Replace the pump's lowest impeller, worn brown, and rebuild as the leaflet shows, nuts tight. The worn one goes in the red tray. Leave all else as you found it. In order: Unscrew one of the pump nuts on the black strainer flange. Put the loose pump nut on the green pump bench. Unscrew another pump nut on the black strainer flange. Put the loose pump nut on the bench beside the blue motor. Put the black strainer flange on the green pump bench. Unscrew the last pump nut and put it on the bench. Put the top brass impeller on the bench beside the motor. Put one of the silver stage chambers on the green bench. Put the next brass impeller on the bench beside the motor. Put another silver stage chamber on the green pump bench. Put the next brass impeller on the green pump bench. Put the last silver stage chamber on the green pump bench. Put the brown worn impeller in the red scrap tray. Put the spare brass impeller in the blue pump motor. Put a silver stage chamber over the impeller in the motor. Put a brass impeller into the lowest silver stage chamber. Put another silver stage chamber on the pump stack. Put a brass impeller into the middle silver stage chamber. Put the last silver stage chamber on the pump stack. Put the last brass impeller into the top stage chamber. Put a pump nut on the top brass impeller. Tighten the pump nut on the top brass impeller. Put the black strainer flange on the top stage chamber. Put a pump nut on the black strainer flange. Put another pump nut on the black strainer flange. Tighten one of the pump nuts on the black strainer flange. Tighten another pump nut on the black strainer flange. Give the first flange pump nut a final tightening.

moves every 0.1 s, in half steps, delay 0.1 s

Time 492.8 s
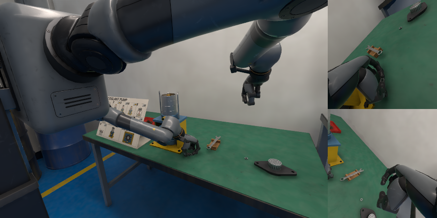C516 R585546401500600500534500594007t517530607i525563608m506544575r487540567e539476300 L526614424500600500415500447002t517468607i525444609m506455563r486458557e418545427

R575546443500514500500
R570558451500516500500
R558574458498518499500
R549586466498518499500
R533594476500516500500e511540521
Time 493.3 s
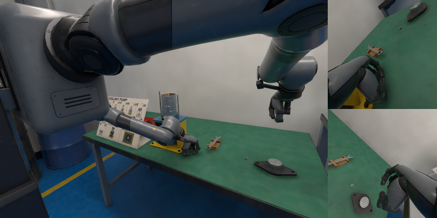C516 R604562387500600500548500588007t517530607i525563608m506544575r487540567e540481300 L526614424500600500415500447002t517468607i525444609m506455563r486458557e418545427

R523594486501514498500e510540522
R511576493499510497500
R503556499499506497500
R501532503501504498500
hold
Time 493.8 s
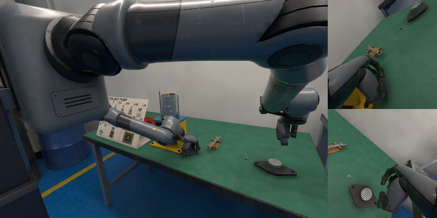C516 R608582384500600500556500583007t517530607i525563608m506544575r487540567e542491305 L526614424500600500415500447002t517468607i525444609m506455563r486458557e418545427

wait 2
Rt501500501i500501502
R500500500t500495505i500508509m500500508
Rt500484514i502523516m500507527
Rt499467515i503532514m500533545
Rt500464509i503533505m500557540
